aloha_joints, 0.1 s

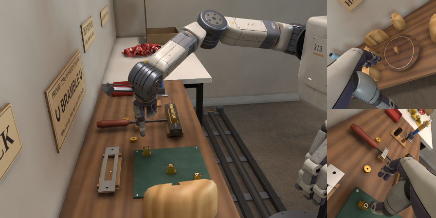R joints 102 5 -124 50 -84 101 -44, 662 -165 97, -1 1 -100, -13 -99 0, 56, tips 15 12 124, 24 82 125, 6 83 125, -10 40 66, -22 39 60. L joints 55 72 -19 113 74 -97 28, 490 400 271, 0 0 -100, -100 0 0, 96, tips 15 12 123, 21 -106 124, 4 -106 125, -13 -107 122, -28 -104 102. Torso joints 594. Base. Camera 818 654 539, -25 -87 -42, -96 29 -3
[0.957, 1.253, -0.324, 1.972, 1.292, -1.689, 0.485, 1.00, 0.015, 0.012, 0.123, 0.021, -0.106, 0.124, 0.004, -0.106, 0.125, -0.013, -0.107, 0.122, -0.028, -0.104, 0.102, 1.776, 0.079, -2.165, 0.874, -1.465, 1.758, -0.764, 0.58, 0.015, 0.012, 0.124, 0.024, 0.082, 0.125, 0.006, 0.083, 0.125, -0.010, 0.040, 0.066, -0.022, 0.039, 0.060, 0.594, 0.000, 0.000, 0.000]

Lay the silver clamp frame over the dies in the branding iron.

[0.963, 1.250, -0.325, 1.970, 1.292, -1.695, 0.484, 1.00, 0.015, 0.012, 0.123, 0.021, -0.106, 0.124, 0.004, -0.106, 0.125, -0.013, -0.107, 0.122, -0.028, -0.104, 0.102, 1.788, 0.082, -2.153, 0.925, -1.597, 1.604, -1.012, 0.58, 0.015, 0.012, 0.124, 0.024, 0.082, 0.125, 0.006, 0.083, 0.125, -0.010, 0.040, 0.067, -0.021, 0.039, 0.060, 0.593, 0.000, 0.000, 0.000]
